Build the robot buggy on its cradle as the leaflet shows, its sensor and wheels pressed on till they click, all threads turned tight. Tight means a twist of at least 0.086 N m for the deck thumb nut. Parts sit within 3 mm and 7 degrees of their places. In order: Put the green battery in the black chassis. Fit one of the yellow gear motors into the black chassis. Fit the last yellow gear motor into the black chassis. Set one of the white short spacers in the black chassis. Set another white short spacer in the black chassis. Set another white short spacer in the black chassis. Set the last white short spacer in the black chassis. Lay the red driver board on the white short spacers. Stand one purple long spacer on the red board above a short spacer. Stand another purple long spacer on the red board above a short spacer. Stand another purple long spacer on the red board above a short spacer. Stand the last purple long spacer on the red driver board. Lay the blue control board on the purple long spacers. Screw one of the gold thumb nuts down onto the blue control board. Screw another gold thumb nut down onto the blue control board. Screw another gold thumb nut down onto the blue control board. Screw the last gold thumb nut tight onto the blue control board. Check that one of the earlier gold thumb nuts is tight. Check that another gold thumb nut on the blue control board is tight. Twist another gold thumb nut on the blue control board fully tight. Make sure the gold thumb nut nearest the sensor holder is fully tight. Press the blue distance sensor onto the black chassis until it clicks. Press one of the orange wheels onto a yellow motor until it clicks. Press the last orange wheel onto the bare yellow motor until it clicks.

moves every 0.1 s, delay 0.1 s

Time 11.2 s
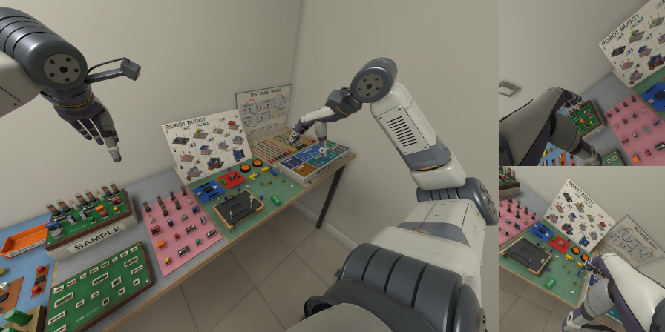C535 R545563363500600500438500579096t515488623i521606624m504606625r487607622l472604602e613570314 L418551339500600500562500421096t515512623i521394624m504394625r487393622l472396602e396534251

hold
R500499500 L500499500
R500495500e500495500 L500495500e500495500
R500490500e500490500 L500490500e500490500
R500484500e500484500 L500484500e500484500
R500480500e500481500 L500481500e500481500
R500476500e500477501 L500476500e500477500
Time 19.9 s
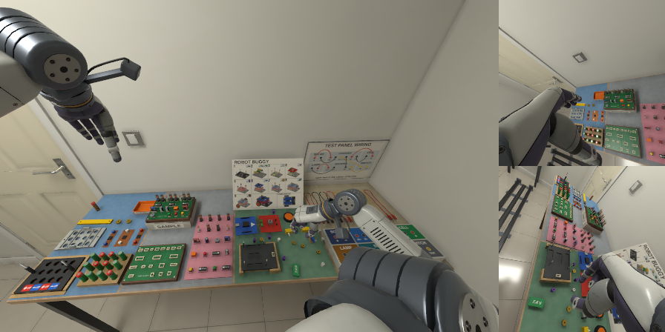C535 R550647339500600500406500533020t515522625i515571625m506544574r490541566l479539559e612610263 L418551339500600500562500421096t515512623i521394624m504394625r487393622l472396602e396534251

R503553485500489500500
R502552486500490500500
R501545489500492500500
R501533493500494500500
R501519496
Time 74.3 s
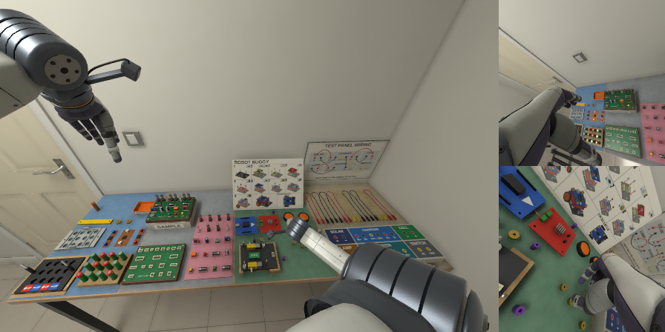C535 R559681364532595495503505600011t515529624i515565625m507544574r490540566l479539559e597624280 L418551339500600500562500421096t515512623i521394624m504394625r487393622l472396602e396534251

R551507527501509489500
R550508526501509489500
R549509525501509490500
R542510521501509491500
R530512515501507493500
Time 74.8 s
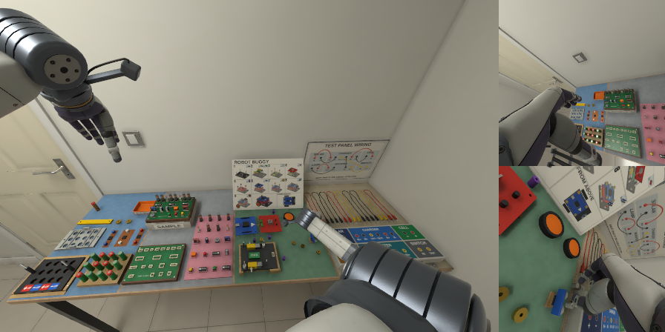C535 R586685378547588489520502598011t515529624i515565625m507544574r490540566l479539559e596623288 L418551339500600500562500421096t515512623i521394624m504394625r487393622l472396602e396534251

R516511509501504495500
hold
R501501500500500499500
hold
hold
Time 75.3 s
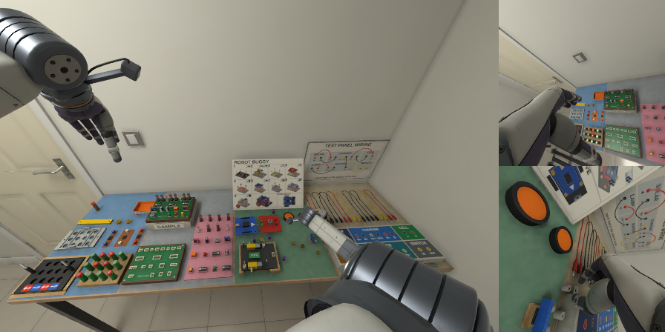C535 R592688381551585487526500597011t515529624i515565625m507544574r490540566l479539559e594624290 L418551339500600500562500421096t515512623i521394624m504394625r487393622l472396602e396534251

R500506500e500499502
R500513500
R500516500
R500515500t500505500i500496500
R500510500
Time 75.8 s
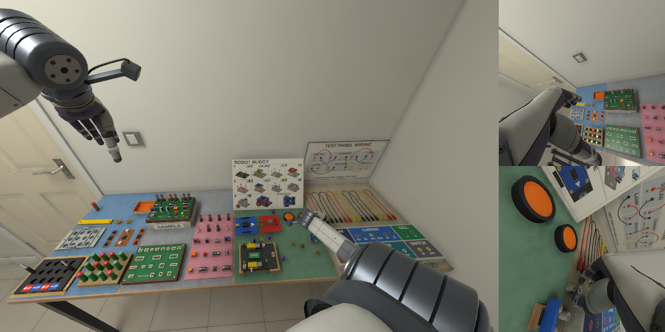C535 R592693381551585486525500597011t515529624i515565625m507544574r490540566l479539559e592625291 L418551339500600500562500421096t515512623i521394624m504394625r487393622l472396602e396534251

R499505500t500505500i500495500
Rt500505500i500495500
Rt500504500i501495500
Rt500501500i500499500
Rt501505498i501495498m500500499r500500499l500500499
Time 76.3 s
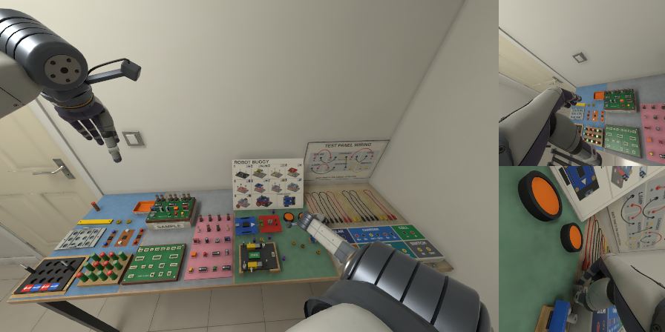C535 R592695381551585487525500597002t515535625i516559626m507544574r490540566l479539559e591625291 L418551339500600500562500421096t515512623i521394624m504394625r487393622l472396602e396534251

Rm500500497r500500497l500500497
Rt501506498i501493498
Rm500500497r500500497l501501498
R500494499t500506499m500500497r500501497l501501498
R498482498m500500497
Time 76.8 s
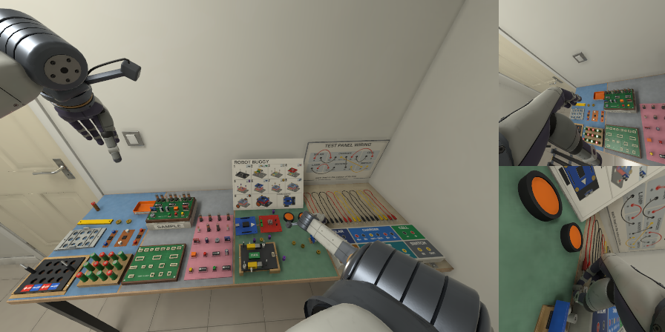C535 R592695381551585487525500597001t515535624i516558625m507544570r490540562l479540556e592625291 L418551339500600500562500421096t515512623i521394624m504394625r487393622l472396602e396534251

R490473494500498500500
R478471487500497500500
R468476479500496500500
R460483474500495500500e502503487
R456489473500494500500e498505488
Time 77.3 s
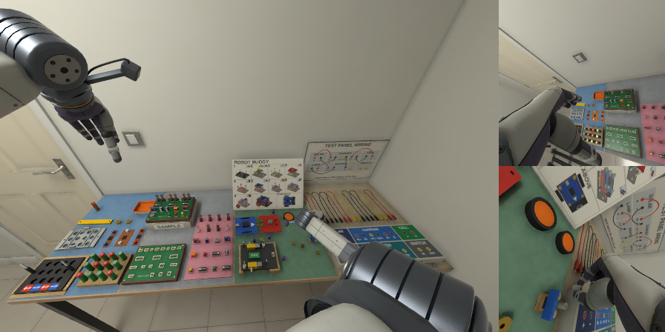C535 R582682374552585490521499598001t515535625i516558626m507544568r490541561l479540555e595624285 L418551339500600500562500421096t515512623i521394624m504394625r487393622l472396602e396534251

R455491472501494500500e494507489
R455491472501494500500e492509489
R456492472500494500500e490510491
R456492472500494500500e487510493
R455492472500495500500e485510494
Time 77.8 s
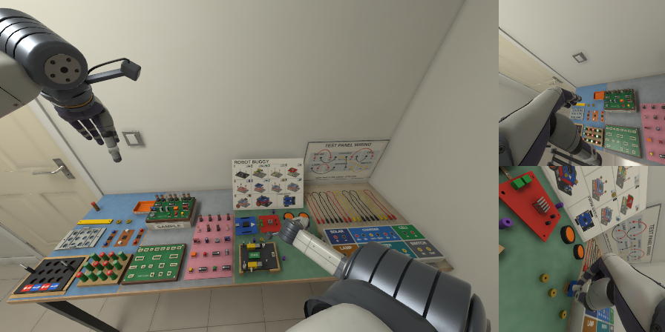C535 R559677360553585497510498599001t515535625i516558626m507544568r490541561l479540555e591628280 L418551339500600500562500421096t515512623i521394624m504394625r487393622l472396602e396534251

R456492472500495500500
R456491472500494500500
R455491472500494500500
R455491472501494500500
R457493473501494500500e477512498
